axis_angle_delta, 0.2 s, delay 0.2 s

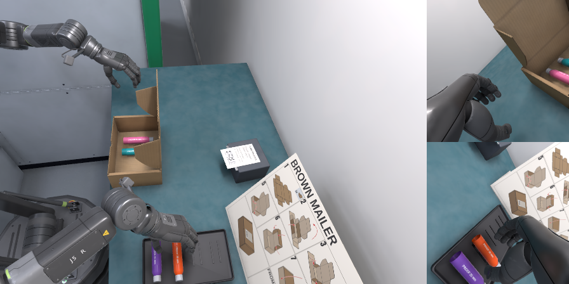R 559 -330 933, -6 -30 -95, 98 15 -11, 52, tips 15 14 124, 21 80 126, 4 81 126, -12 81 121, -28 83 109. L 468 243 989, 24 -8 -97, -92 30 -25, 52, tips 15 -13 124, 21 -80 125, 3 -81 125, -12 -81 122, -27 -83 109. Base. Camera 549 -560 1671, 20 58 -79, 97 -21 9

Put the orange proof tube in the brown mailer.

right position: 1.9 -2.8 -0.6; rotation: -0.15 0.02 -0.99 9.9; thumb: 0.0 0.0 0.0; index: 0.0 0.0 0.0; middle: 0.0 0.0 0.0; ring: 0.0 0.0 0.0; little: 0.0 0.0 0.0
left position: 0.0 0.0 0.0; gripper: 5.2; thumb: 0.0 0.0 0.0; index: 0.1 0.0 0.0; middle: 0.0 0.0 0.0; ring: 0.0 -0.1 0.0; little: 0.0 0.0 0.0
base: 0.0 0.0 0.0
